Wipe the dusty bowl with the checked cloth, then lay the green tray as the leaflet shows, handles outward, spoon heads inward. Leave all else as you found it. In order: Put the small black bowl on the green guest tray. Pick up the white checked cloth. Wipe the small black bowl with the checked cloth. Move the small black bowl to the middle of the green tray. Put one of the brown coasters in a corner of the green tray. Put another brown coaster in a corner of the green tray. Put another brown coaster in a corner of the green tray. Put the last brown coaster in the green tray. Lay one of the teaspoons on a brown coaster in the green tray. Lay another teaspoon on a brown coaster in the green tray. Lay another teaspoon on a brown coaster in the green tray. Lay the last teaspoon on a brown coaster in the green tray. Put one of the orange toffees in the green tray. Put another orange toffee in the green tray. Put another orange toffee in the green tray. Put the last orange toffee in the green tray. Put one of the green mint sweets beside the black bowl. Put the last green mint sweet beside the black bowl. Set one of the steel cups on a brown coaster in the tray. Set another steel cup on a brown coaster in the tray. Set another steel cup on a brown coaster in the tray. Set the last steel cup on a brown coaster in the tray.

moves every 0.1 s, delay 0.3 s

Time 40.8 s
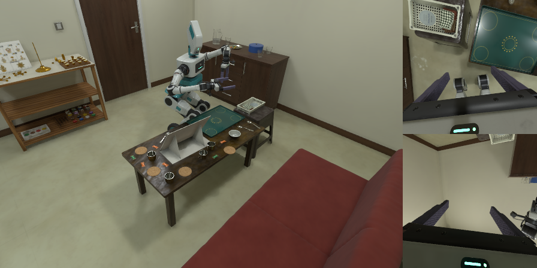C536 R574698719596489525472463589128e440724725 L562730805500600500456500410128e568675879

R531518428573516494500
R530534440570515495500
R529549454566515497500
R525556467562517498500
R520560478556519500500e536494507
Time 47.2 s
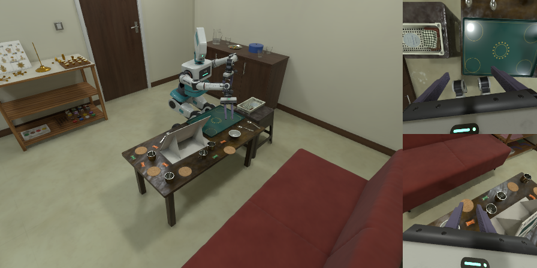C536 R560746644504574433400500494040e493709725 L568743779500600500441500419128e587687851

R510547513500470493500
R511555516500465492500e449526491
R510553516501466492500e461523496
R507543514501471493500
R505530510501479495500
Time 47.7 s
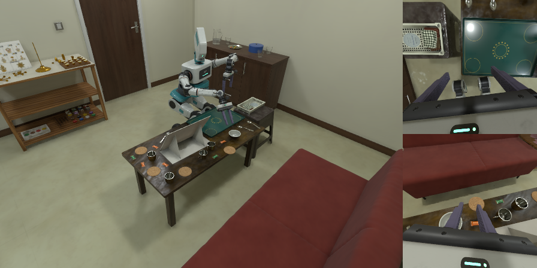C536 R566770649545570444417509445040e466723716 L568743779500600500441500419128e587687851

R503518505501487497500
R501509503
R500503501
R500500500500500500500
hold
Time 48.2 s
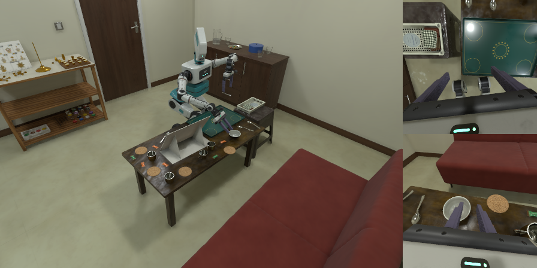C536 R568785654566566464441516421040e460731716 L568743779500600500441500419128e587687851

R501501500
R507507497
R516516493500499500500
R515522492
R508525495
R503523497
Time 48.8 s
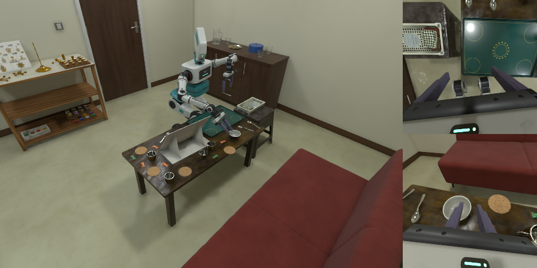C536 R571787653566566465441516421040e465733717 L568743779500600500441500419128e587687851

R501521499
R500512500
R500504500
hold
R500500500500500500460
